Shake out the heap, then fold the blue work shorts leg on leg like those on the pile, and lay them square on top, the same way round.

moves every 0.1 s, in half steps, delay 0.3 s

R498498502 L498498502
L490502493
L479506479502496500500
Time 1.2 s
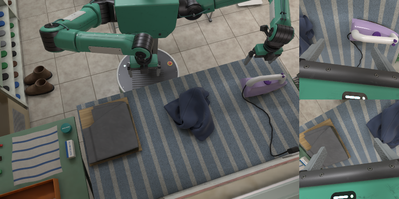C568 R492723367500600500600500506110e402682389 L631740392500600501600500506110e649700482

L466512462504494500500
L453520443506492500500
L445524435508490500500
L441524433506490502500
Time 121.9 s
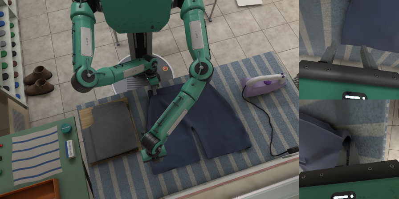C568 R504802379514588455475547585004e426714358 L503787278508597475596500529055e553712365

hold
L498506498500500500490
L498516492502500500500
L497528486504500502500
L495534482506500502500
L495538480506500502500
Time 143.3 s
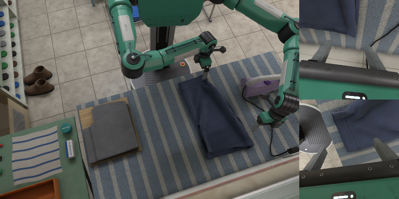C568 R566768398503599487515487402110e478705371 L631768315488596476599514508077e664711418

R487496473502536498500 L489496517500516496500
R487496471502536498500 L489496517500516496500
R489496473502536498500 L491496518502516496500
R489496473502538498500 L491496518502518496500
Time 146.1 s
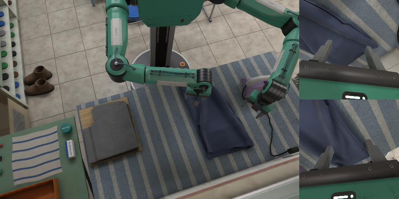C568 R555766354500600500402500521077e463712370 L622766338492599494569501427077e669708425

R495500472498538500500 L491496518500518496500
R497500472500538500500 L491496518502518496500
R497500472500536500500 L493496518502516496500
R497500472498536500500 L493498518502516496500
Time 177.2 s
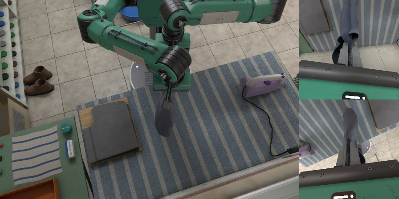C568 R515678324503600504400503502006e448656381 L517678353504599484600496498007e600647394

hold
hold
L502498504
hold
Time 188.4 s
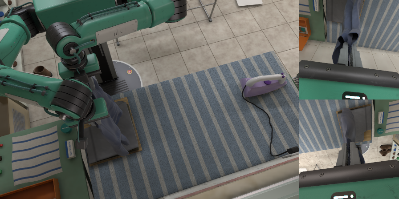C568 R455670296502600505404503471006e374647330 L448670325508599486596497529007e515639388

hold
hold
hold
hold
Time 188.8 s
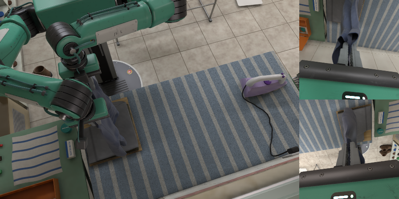C568 R455670296502600505404503471006e374647330 L448670325508599486596497529007e515639388

hold
hold
hold
hold
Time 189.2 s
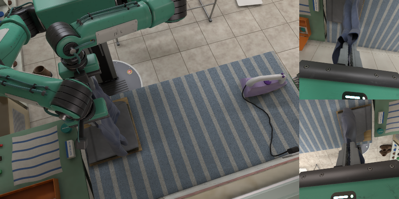C568 R455670296502600505404503471006e374647330 L448670325508599486596497529007e515639388

hold
hold
hold
hold
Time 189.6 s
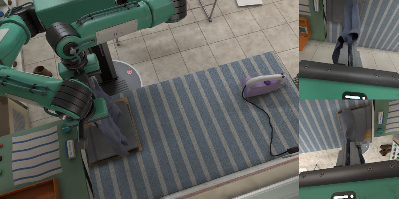C568 R455670296502600505404503471006e374647330 L448670325508599486596497529007e515639388

hold
hold
R482500503498500504500e492492502 L482500501498500504500
R462502500498500508500e478482505 L462502500498500508500
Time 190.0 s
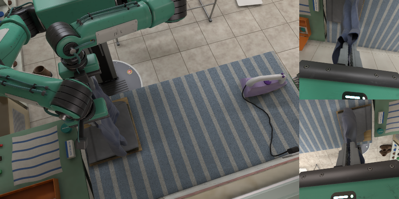C568 R455670296502600505404503471006e374647330 L448670325508599486596497529007e515639388

R448502499497500510500e470476508 L444502499495500510500
R440504499495498514500e469476510 L436502497495500514500
R434504499495498516500e467476510 L434504495495500516500
R434508497495500518500e467472514 L432508494493500518500
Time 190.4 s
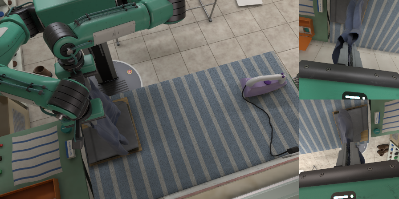C568 R449671296497600503404498471006e369643331 L441671324503599484596502529007e512639387

R432510494495500518500e471466521 L430510494493500520500
R432512494493498520500e475472519 L432512494493500520500
R438516497493500522500e482488509 L438516493493500522500
R448522497493500522500e488498499 L448522495493500522500
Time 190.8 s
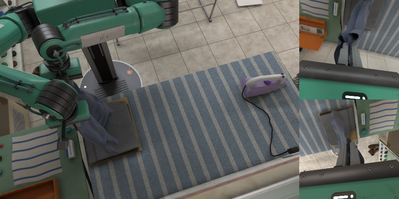C568 R435673294485599499405485471006e360636334 L426673322491598480595515528007e507642383

R470530498495500516500e496506494 L470530498495500516500
R492536504497500510500e503514490 L492538504497500510500
R512544509e513518489 L514544509
R527548513e521520487 L527548513
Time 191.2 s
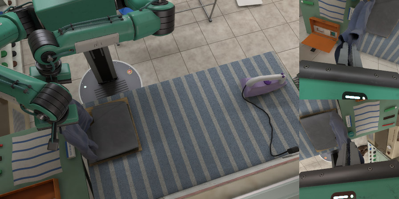C568 R423678293471596495409471472006e355634336 L414678321477594476592529528006e506647379

R537550516e529520487 L537548516
R543546518500500498500e533520488 L543546516500500498500
R547544518e537522488 L547544518
R547542518500500496500e541522488 L549542519500500498500
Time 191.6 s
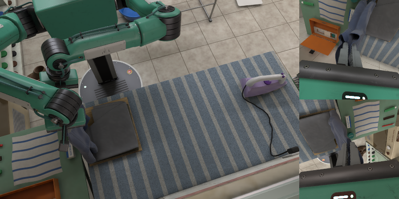C568 R428689294469595495409469472006e358638333 L419689322475594475591531527006e514653380

R551544519e543524490 L551544519500500496500
R549542519500500498500e545524490 L549542519
R549542519500500496500e544524492 L549542519502500496500
R549540517e542526494 L549542519
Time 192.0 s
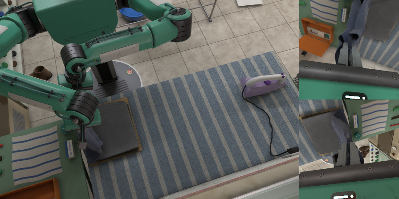C568 R438699298471596495408471472006e366642331 L430699325477594476592529527006e524657383

R549542519500500496500e546528492 L549542519500500496500
R549542519502500496500e546528494 L549542517500500496500
R549542519502500496500e546528496 L549542519502500496500
R549544519500500496500 L549542519502500496500
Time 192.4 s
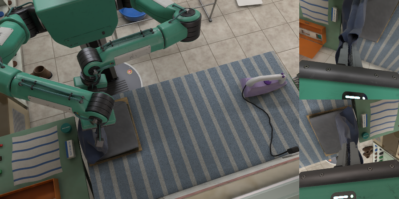C568 R450710301474596496408474472006e374646330 L442710329480595476592526528006e533662388

R547542516500500496500 L549540519500500496500
R547542516500498496500 L547544518500500496500
R547542518500498496500 L547542516500500496500
R547540518500500496500 L547540516502500496500
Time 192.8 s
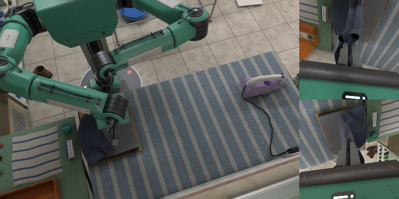C568 R460719304476597497407476472006e383652330 L451718332482596477593524528006e541668393

R547542516500500496500 L547542516502500496500
R549542517500500494500 L547542516502500494500e529518528
R547542516502500494500 L549542517e527516529
R547542516 L549540517500498496500
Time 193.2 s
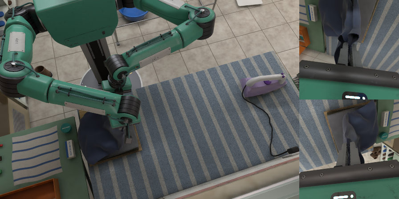C568 R471728308478598497407479471006e392659330 L462728335484596478594521528006e548673399

R547540516500500496500 L547542516500500494500
R547542516500500494500 L547542516502500494500
R545540514500500494500 L545540516502500494500
R541536514500500494500e543532516 L541536514
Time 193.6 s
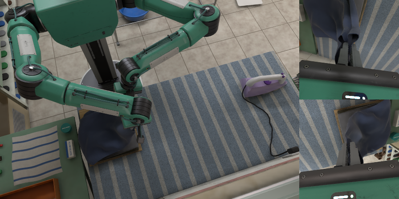C568 R483739311482598499406482471006e402667332 L475739339488597479594517528006e555677406

R535530514 L535530512500500496500
R527524511500500496500 L529524512
R514514507 L516514507
R502502502 L502504502500500498500
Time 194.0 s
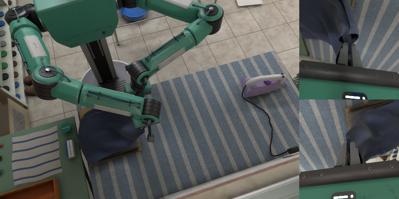C568 R493747314485599499405485471006e410673335 L484747342491598480595515528006e559682412

hold
hold
hold
L498496502
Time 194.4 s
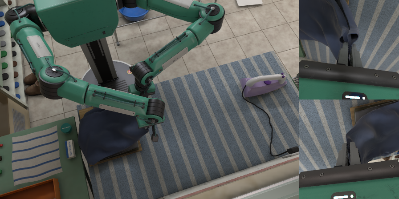C568 R494748314485599500405486471006e412675335 L485748342491598480595514528006e560683413

hold
R496498500 L496496500
hold
hold
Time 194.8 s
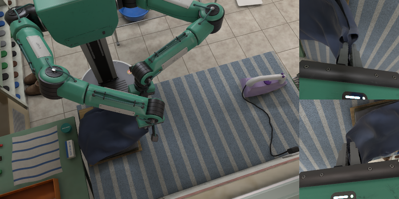C568 R494748314485599499405486471006e412675335 L485748342491598480595514528006e560683413

hold
hold
R506498504500500498500 L506498504500500498500
R516500507502500494500 L516500507502500494500
R527500511502500492500 L528502509502500492500
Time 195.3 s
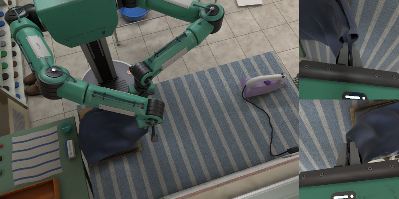C568 R494748314485599499405486471006e412675335 L485748342491598480595514528006e560683413

R533502514503500490500 L535502512503500490500e505494512
R539502514503500488500 L539502514503500488500e505488514
R537502514505500486500 L537502514503500488500
R535502514505500488500 L535502514505498488500
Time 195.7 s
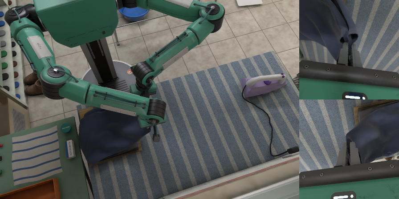C568 R499749315489599501405490471006e415678337 L490749343495598482595510528006e561682416

R535502512503500488500e527518515 L537500512505498488500
R530500510503500490500e523510517 L530500510503500490500
R520500509500500492500 L520500509500500492500
R508498506 L508500506
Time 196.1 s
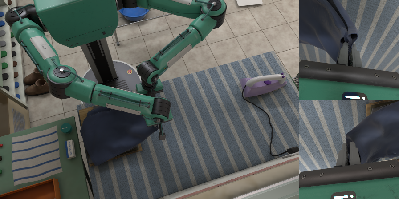C568 R508750318499600504404500471006e419681339 L500750346505599485596500529006e563680419

R500496502500500498500
hold
R496498502
hold
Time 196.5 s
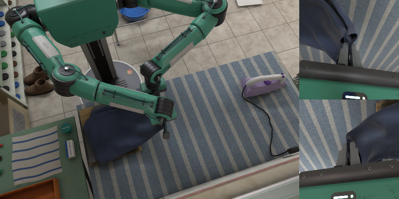C568 R512750319502600505404503471006e421682341 L503750347508599485596497529006e563680420

hold
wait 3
R504500502 L508498502
R512502505 L518500503502502498500
R516502507 L520500505
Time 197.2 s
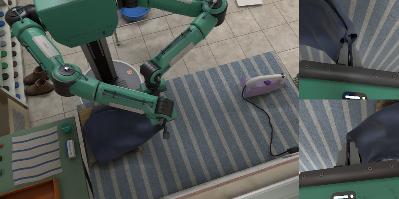C568 R512750319502600505404503471006e420682341 L503750347508599485596497529006e563680420

R514500507 L516500505
R504496502 L506496502
R492492500 L492492500
R474484493 L474486493
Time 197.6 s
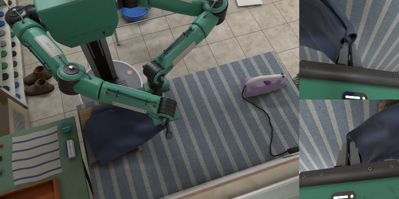C568 R515751320502600505404503471006e424684344 L507751347508599486596496528006e565681423

R459478488 L461480488
R445476483 L445474483
R435474481e444472463 L435472479e469480444
R429474478502498498500e436472461 L431474476500500498500
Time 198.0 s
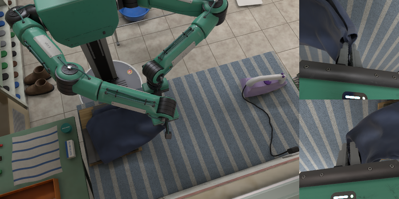C568 R511748318502600505404503471006e420681340 L503749346508599486596496528006e563680419

R425478476502500496500e428476460 L427478476500500496500
R425486476502500494500 L425484476502500494500
R423490474502500492500 L423490474502500492500
R425494474505500490500 L425496474502500492500
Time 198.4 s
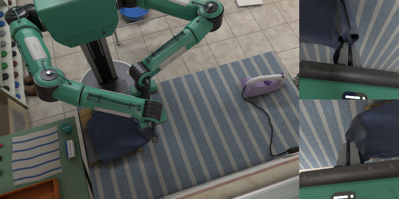C568 R495743312504600505405506471006e404674331 L487743340510599486596494528006e555675407

R427498476505500490500e421498472 L429498476503500490500
R437502479502500492500 L437502479503500490500
R443502481502500492500 L443504481500500492500e439494449
R457504488502500492500 L457504486500500494500
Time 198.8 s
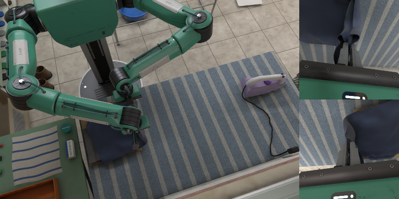C568 R479743306511599508405513471006e385672323 L471743334517598489595487528006e542673392

R472504495 L472500493500500496500
R488502499 L488500499
L498500502
L502498502500500500500
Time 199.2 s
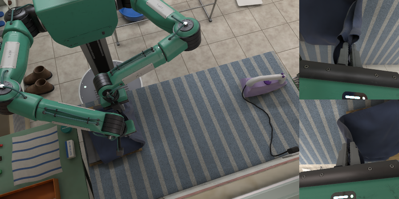C568 R472744304515598509406517471006e374673320 L463744331521597490594483528006e532672383

hold
hold
L498498502
hold
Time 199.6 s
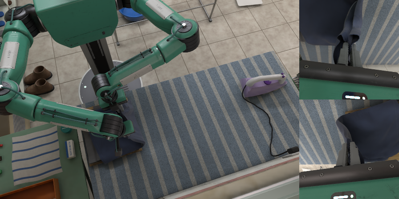C568 R471744304515598509406517471006e373673320 L463744331521597490594483528006e531672383

R500498502 L500500502
hold
hold
hold
R498498502500500498500
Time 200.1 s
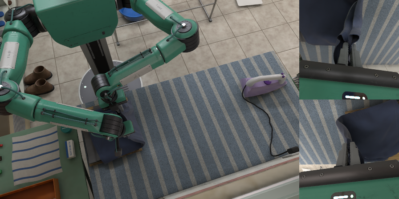C568 R471744304515598509406517471006e373673320 L463744331521597490594483528006e531672383

hold
R492500500 L492502500500500498500
R480506497502500496500 L478508495500500496500
R466514492502500494500 L464514492502500492500
R457518488503500490500e454514492 L457518488503500490500
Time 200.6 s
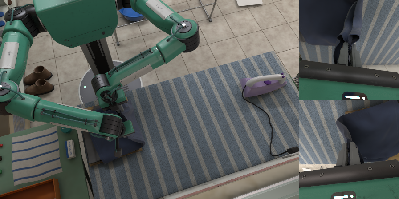C568 R471744303516598509406517471006e373674320 L463744331521597490594483528006e530673382

R453520486503500490500 L453520486503500490500
R449522485503500490500 L449522485503500490500
R449524487505500490500 L449522487503500490500
R451524485505500488500 L449524487503500490500
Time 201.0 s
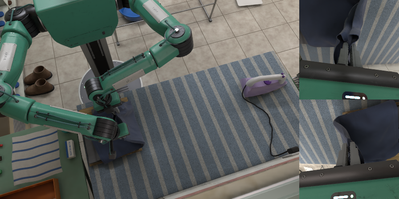C568 R464748301521597511407523471006e362676319 L456748329526596491593477528006e520674375

R453526486503500490500 L453526486503500490500e431512472
R453528488503500490500 L455528486501500490500
R455532488502500492500e458528502 L455530488500500492500
R457536488502500492500e460524504 L457536488502500492500
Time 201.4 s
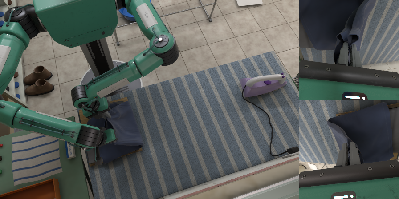C568 R453753297528595513409531472006e349682318 L444754325533594494591469527006e505677368

R461536488502500492500 L461536488502500494500
R460540490502500492500 L461540488502500494500
R462540490500500492500 L463540488500500492500
R462542490500500492500 L462542490500502492500
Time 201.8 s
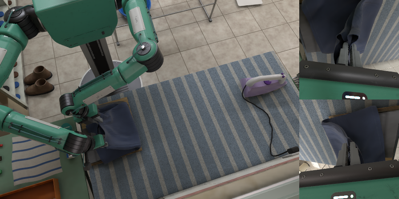C568 R443761294534593515411537473006e339688319 L434761322540592496589463527006e491683364

R466544490502500494500 L466544490500502494500
R470546492502500496500e488530503 L472548491500500496500
R474546493500500496500 L476548491500500496500
R478546495500500496500 L480546495500500496500e454534502
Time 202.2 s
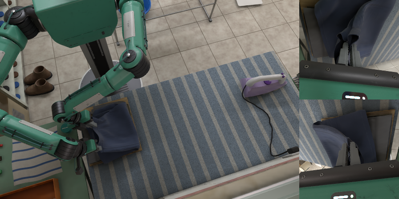C568 R435770291539591516413542473006e331696320 L426771319544590497587458526006e478691362

R480544495 L480542497500500496500e458536504
R482538495500500498500 L484536495e470550504
R488526497 L490528497e484546505
R496510502 L496512500e492522504
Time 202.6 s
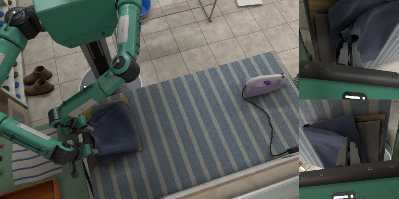C568 R429781289542589517415545474006e329701321 L421781317547588497585455526006e469699362

Le496510502
R502498504500500500500
hold
R498500502 L500500502
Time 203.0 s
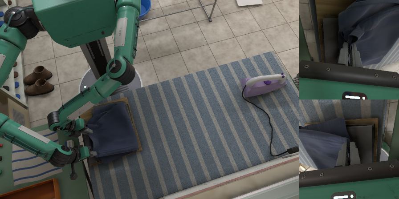C568 R427786288542589517415546474006e328703322 L418786316548588498585454526006e467704363

R494504500500500502500 L498504502500500502500
R492508502 L494508504
R494508504498500502500 L494510504500500502500
R494506504498500502520 L496508504500500502520
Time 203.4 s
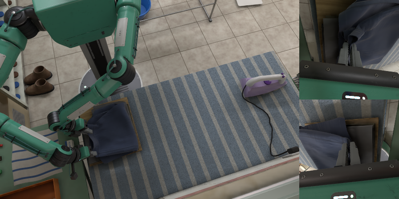C568 R427787288542589517415546474006e328703322 L418786316548588497585455526006e467705363

R498502502
L500498502
hold
hold
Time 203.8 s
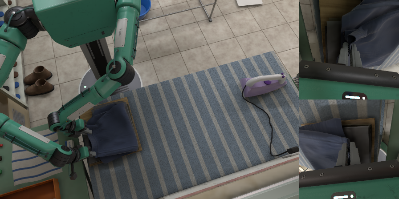C568 R425788288541590517414544473024e328704322 L417789316546589498586456526018e466707363

L502496504
R500494502 L502494504
R500492502500500502500 L500494502500500502500
L500494502
R500496504
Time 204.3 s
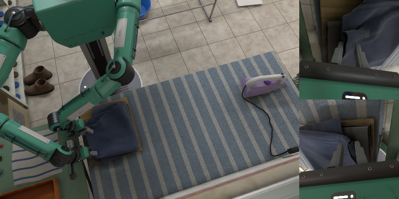C568 R425789288541590517414544473026e328704322 L417788316546589498586456526026e466706363

hold
hold
hold
hold
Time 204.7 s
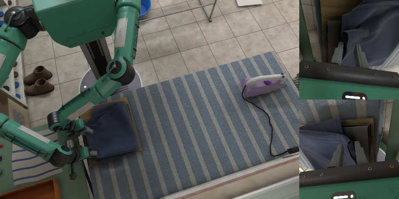C568 R425788288540590517414544473026e328703322 L417788316546589498586457526026e467706363

hold
R504496502 L504498504
hold
R504498504
R502498504
hold
R498498502 L500496502498500502500
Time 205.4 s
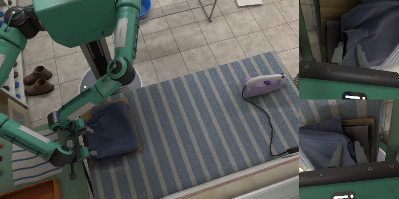C568 R426788288540590517414544473026e328703322 L417788316546589498586456526026e467706363

R490496499498500506500 L492496500496500504500
R480496497495502510500 L482496495496500508500
R474492495495502512500 L474494495495500512500
R470492494497500512500 L470492494495500512500
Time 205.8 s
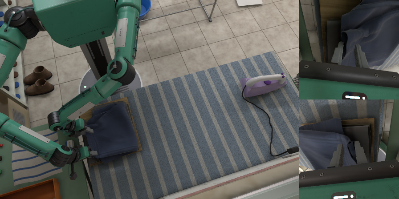C568 R425788288539591516413542473026e328703322 L416788315544590497587458526026e467706363

R472488495495498514500 L470488494495500514500e494496500
R472482495495500514500 L472482493495500514500e498490500
R478470495495500514500 L480470495495500514500
R484460497495500516507e508464496 L484460497495500516507
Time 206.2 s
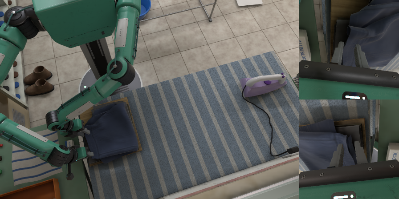C568 R418786286531594513410533472026e327699322 L410786314536593494590467527026e466706363

R496446500495500516500 L496446500495500516500
R510438505495500514522 L508438504495500514522
R524434509495500514500 L524434509495500514500
R536430510497500514524e547454490 L535430512495500514524
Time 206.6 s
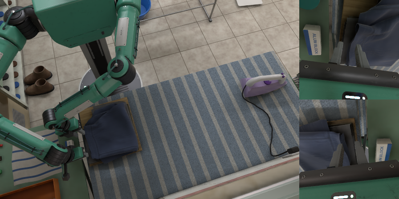C568 R415778285520597510407522472033e327692322 L406778312526596491593478528033e471701363

R549430515497500514500 L549432517497500514500e582462506
R561432517495500514523 L559434519497500512523
R567440522495500512500 L567438520497500510500
R569444522497500510513 L569444522497500510513
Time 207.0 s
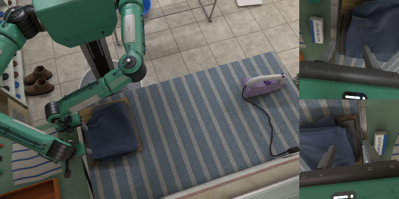C568 R420766286512599508405513471077e335681320 L412766314517598487595487529078e487693363

R569452522498500506500 L569452522498500508500
R567460520498500504500e568482500 L565460521e569478524
R555468517e560486501 L555470519500500502500e557480521
R545476516e548492500 L547478516
